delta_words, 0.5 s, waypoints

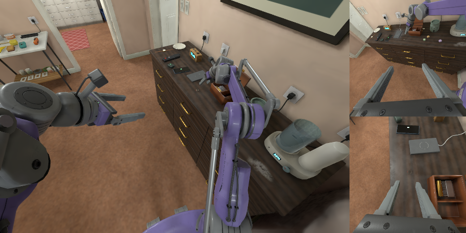R 199 589 751, -20 85 49, 95 6 29, 44. L -137 321 293, 39 66 64, 75 18 -64, 80. Camera 727, 0 79 62, 100 0 0

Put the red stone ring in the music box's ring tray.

R left 23 down 89 away 79 ccw 1 tipright 4
